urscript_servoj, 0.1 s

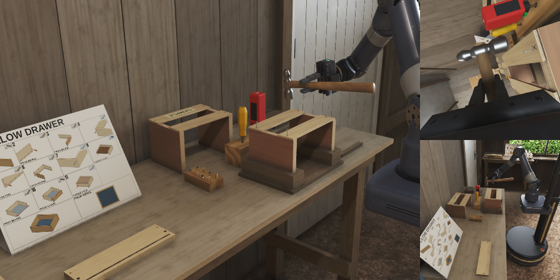R joints 35 43 91 72 95 -45, 498 -45 265, 31 94 -16, -6 -15 -99, 22. Torso joints 513. Base. Camera -401 1343 714, 65 -67 -36, -73 -68 -3
servoj([0.6052, 0.7455, 1.5870, 1.2546, 1.6631, -0.7929])
rq_move(203)
set_torso([0.513])
set_base([0.000, 0.000, 0.0000])

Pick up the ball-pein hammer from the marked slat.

servoj([0.5953, 0.7247, 1.6035, 1.2446, 1.6363, -0.8029])
rq_move(255)
